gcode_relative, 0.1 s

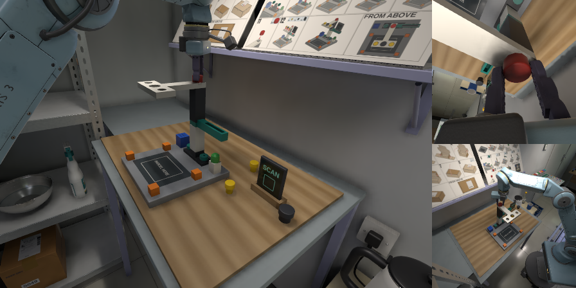R 619 -169 297, 0 0 -100, 100 5 0, 29. Camera 43 -358 392, 87 19 -44, 24 -97 5

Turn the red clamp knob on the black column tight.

G91 G1 X1.1 Y3.1 Z0.0 A0.0 B0.0 C-11.2 S27.3
